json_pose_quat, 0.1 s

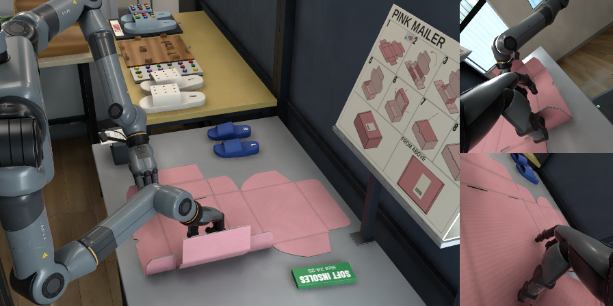R 476 -73 15, 9 -8 -99, 84 54 3, 73, tips 17 -16 121, 29 104 124, 6 44 75, -13 40 67. L 341 105 71, 0 -18 -98, -8 98 -18, 33, tips 17 -12 110, 27 -79 112, 6 -44 75, -13 -40 67. Base. Camera 154 -1181 1053, 27 79 -55, 95 -32 1
{"right": {"position": [0.476, -0.073, 0.015], "rotation": [0.059, 0.478, 0.876, -0.014], "gripper": 0.073, "thumb": [0.017, -0.016, 0.121], "index": [0.029, 0.104, 0.124], "middle": [0.006, 0.044, 0.075], "ring": [-0.013, 0.040, 0.067]}, "left": {"position": [0.341, 0.105, 0.071], "rotation": [0.002, 0.040, -0.995, 0.090], "gripper": 0.033, "thumb": [0.017, -0.012, 0.110], "index": [0.027, -0.079, 0.112], "middle": [0.006, -0.044, 0.075], "ring": [-0.013, -0.040, 0.067]}, "base": [0.000, 0.000, 0.000]}

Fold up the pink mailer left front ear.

{"right": {"position": [0.473, -0.075, -0.001], "rotation": [0.054, 0.481, 0.875, -0.019], "gripper": 0.058, "thumb": [0.023, -0.009, 0.122], "index": [0.028, 0.090, 0.127]}, "left": {"position": [0.345, 0.074, 0.064], "rotation": [0.002, 0.041, -0.996, 0.085], "gripper": 0.032, "thumb": [0.017, -0.013, 0.110], "index": [0.027, -0.080, 0.112], "middle": [0.006, -0.044, 0.074]}}
